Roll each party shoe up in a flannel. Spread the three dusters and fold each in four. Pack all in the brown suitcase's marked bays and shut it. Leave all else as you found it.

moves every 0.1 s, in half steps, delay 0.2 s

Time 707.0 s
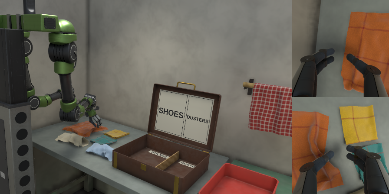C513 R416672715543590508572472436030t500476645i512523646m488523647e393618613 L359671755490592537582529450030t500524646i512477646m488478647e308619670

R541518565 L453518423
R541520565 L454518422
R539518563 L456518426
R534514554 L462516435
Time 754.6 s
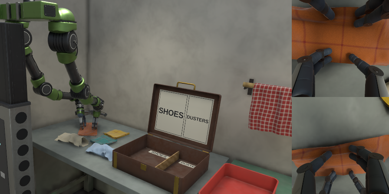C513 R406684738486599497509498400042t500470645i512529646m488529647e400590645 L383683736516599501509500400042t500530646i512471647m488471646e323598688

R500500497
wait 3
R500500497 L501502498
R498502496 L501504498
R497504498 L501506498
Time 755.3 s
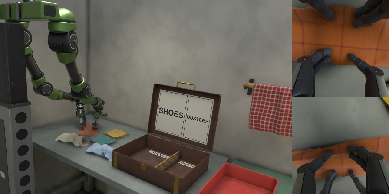C513 R406684738486599497509498400042t500470645i512529646m488529647e401589646 L384684736517599501508500400042t500530646i512471647m488471646e324598688

R497506498 L500506497
R497506498 L500508497m500499501
hold
R500504497 L500506497498500499500
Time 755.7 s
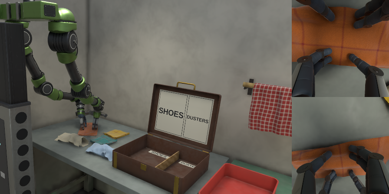C513 R406685738486599497509498400042t500470645i512529646m488529647e401589647 L384685736517599502509500400042t500530646i512471647m488472646e324598689

Ri500501501
L500504497m500498502
Ri500501502
hold
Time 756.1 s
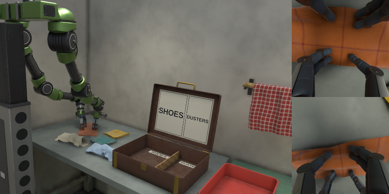C513 R406685738486599497509498400042t500470645i512529646m488529647e401588647 L384685736517599502509501400041t500530646i512471647m488472646e324598689

Lm500497502
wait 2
Rt500505500i500495500m500495500 Lt500495500i500505500m500504501
R498504496
R498502496m500495500 Lt500495500i500505500m500505500
Rt500505500i500496500m500495500 Lt500495500i500505500m500505500
R500502497t500505500i500496500m500495500 L498506493t500495500i500505500
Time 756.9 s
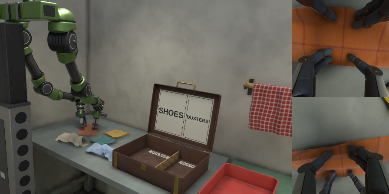C513 R406685738487599497509498400037t500473645i512527646m488526647e401588647 L384684736517599502509501400036t500527646i512474647m488474646e324598689

Ri500496500m500495500 Lt500495500i500505500m500504501
Rt500505500m500495500 Lt500495500i500505500m500504501
Rt500505500i500496501m500495500 Lt500495500i500505500
R498504496m500495500 Lt500495500i500505500m500504501
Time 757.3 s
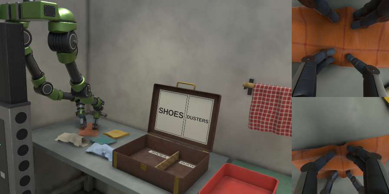C513 R406685738486599497509498400027t500478645i512524646m488521647e401589647 L384685736517599502509501400026t500521646i512479647m488478646e324598689

Rt500505500i500497501m500495500 Lt500495500i500505500m500504501
Rt500505500i500496500m500495500 Lt500495500i500505500m500504501
R500504497t500505500i500496501m500495500 Lt500495500i500505500m500504501
Rt500505500m500495500 L498506496t500495500i500505500m500504501
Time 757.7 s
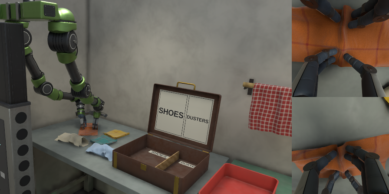C513 R406685738486599497509498400018t500483645i512521646m488515647e401589647 L384685736517599502509501400016t500516646i512485647m488482646e324598689

Rt500505500i500497501m500494500 Lt500495500i500505500m500504501
Rt500505500i500496501m500494500 Lt500495500i500505500m500504501
R498502496t500505500i500496501m500494500 Lt500495500i500505500m500504501
Rt500505500m500494500 Lt500495500i500505500m500504501
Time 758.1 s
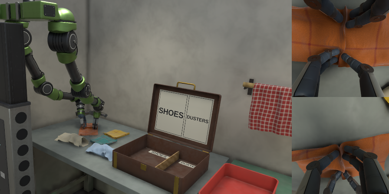C513 R406685738486599497509498400007t500489645i512517646m488510647e401588647 L384685736517599502509501400005t500510646i512490647m488487646e324598689

R498504496t500506499i500495500m500493499 Lt500494500i500505500m500504501
Rt500502499i500494500m500493499 Li500506499m500499500
Rt500505498i500497499m500495498 Lt500495498i500504498m500502500
R500504497t500510496i500494498m500491496 Lt500489495i500509496m500507498
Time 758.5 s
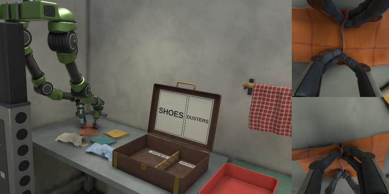C513 R406685738486599497509498400003t500491647i512514647m488507648e401589647 L384684736517599502509500400000t500506647i512493648m488491647e324598689

Rt500516493i500491496m500488494 Lt500485492i500513494m500511496
Rt500517492i500490496m500486493 Lt500484492i500514494m500511496
Lt500485492
hold
hold
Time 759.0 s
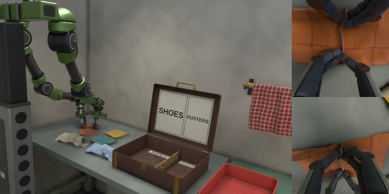C513 R406685738486599497509498400001t500491646i512512646m488507648e401589647 L384685736517599502509500400000t500505646i512493648m488492646e324598689

hold
R499504494
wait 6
L498508496
R498506496
L496506495
R498504496
hold
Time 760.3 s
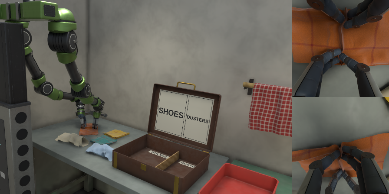C513 R406685738486599497509499400001t500492646i512512646m488507648e401589647 L384685736517599502509500400000t500504646i512494648m488493646e324597689

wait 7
Lt500489494i500510495m500507498
Lt500504498i500497498m500495500
Lt500520500i500482499m500482501
L498506496t500526500i500479499m500477501
Lt500527500i500478500m500475502
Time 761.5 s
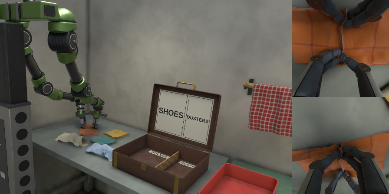C513 R406685738486599497509498400001t500492646i512512646m488507648e401589647 L384685736517599502509500400000t500506645i512493647m488492645e324598689

Lt500521499i500487500m500478502
Lt500516499i500494500m500480502
Lm500483502
Lt500501500i500501500m500492502
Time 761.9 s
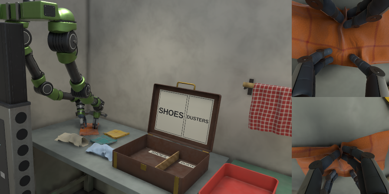C513 R406685738486599497509499400001t500492646i512512646m488507648e401589647 L384685736517599502509500400045t500534645i512471646m488473645e324598689

Lt500491500i500505499m500504501
L497504498t500485499i500508499m500511500
Lt500484498i500509498m500513499
Lt500488498i500508498m500512499
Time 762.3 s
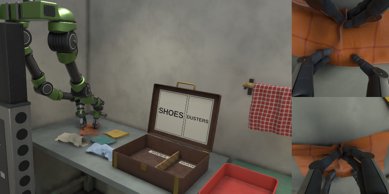C513 R406685738486599497509499400001t500492646i512512646m488507648e401589647 L384685736517599502509501400048t500535645i512472646m488468645e324598689

L498502496t500504502i500494501m500496502
Li500491502m500491503
L498502496m500488503
Lm500488503
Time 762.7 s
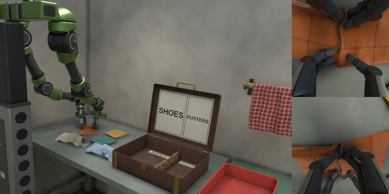C513 R406685738486599497509498400001t500492646i512512646m488507648e401589647 L384685736517599502509500400031t500525644i512477645m488478645e324598689

Lm500489502
Lm500489502
hold
L498504499
L497502498
Lm500493502
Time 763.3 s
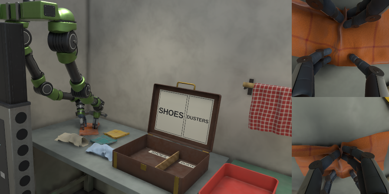C513 R406685738486599497509499400001t500492646i512512646m488507648e401589647 L384685736517599502509500400044t500531646i512470647m488469646e324598689

hold
Lm500496502
hold
Lm500498501
Lm500498501
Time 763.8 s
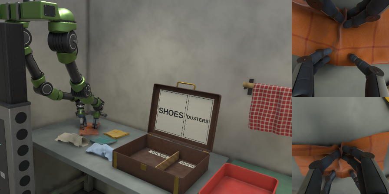C513 R406685738486599497509498400001t500492646i512512646m488507648e401589647 L384684736517599502509500400046t500531646i512470647m488467647e324598689

L500506497
Lm500499501
hold
Lm500500501
R501504496 L497498500499500502500
L494496501499500504500m500501500
L490498503499502507500
L489500504503502510500
L490502503504500508500m500501500
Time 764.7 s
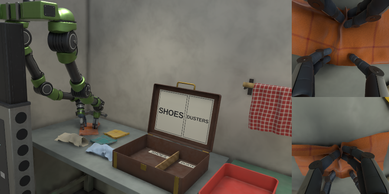C513 R406685738486599497509498400001t500492646i512512646m488507648e401589647 L384684736516599502509501400045t500531646i512470647m488468648e324598689

L494502501504500505500m500501500
Lm500501499
hold
hold
